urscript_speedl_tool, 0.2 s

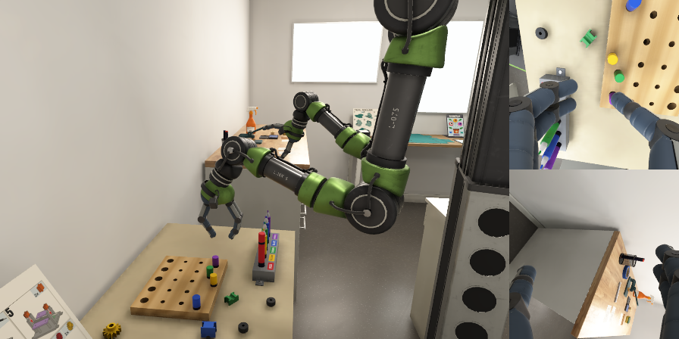R 83 273 1353, -62 54 56, -40 -84 37, 126, tips 0 -75 146, 12 74 147, -12 74 147. L -86 414 816, 9 100 -1, -99 9 12, 37, tips 0 28 146, 12 -26 146, -12 -27 147. Base. Camera 594, 0 28 96, 100 0 0

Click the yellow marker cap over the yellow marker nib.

speedl(in_tool([0.000, 0.000, 0.000, 0.00, 0.00, 0.00]), a=5) # right
rq_move(0) # right
set_thumb([0.000, 0.000, 0.000]) # right
set_index([0.000, 0.000, 0.000]) # right
set_middle([0.000, 0.000, 0.000]) # right
speedl(in_tool([0.046, 0.073, 0.193, -0.06, 0.00, -0.01]), a=5) # left
rq_move(180) # left
set_thumb([0.000, 0.000, 0.000]) # left
set_index([0.000, 0.000, 0.000]) # left
set_middle([0.000, 0.000, 0.000]) # left
set_base([0.000, 0.000, 0.00])
